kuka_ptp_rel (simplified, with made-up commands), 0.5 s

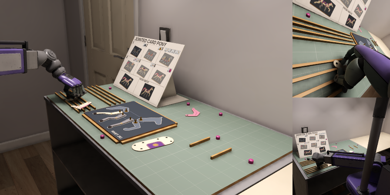R joints -46 82 54 -39 -78 88, 521 331 15, 3 -2 -100, 83 -56 3, 1, tips 18 32 104, 19 60 104, 7 36 87, -8 32 78, -18 32 70. Torso joints 698. Base. Camera 326 -933 452, 38 86 -33, 91 -41 0

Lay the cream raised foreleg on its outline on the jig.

PTP_REL {A1 -0.01, A2 0.27, A3 -0.4, A4 0.04, A5 -0.21, A6 -0.17}
GRIP(0.4)
SET_thumb({thumb_x 0.0, thumb_y 3.9, thumb_z -1.5})
SET_index({index_x 1.8, index_y -5.4, index_z -2.5})
SET_middle({middle_x 0.1, middle_y -3.4, middle_z -6.8})
SET_ring({ring_x 0.1, ring_y -1.8, ring_z -6.6})
SET_little({little_x 1.4, little_y -1.4, little_z -7.0})
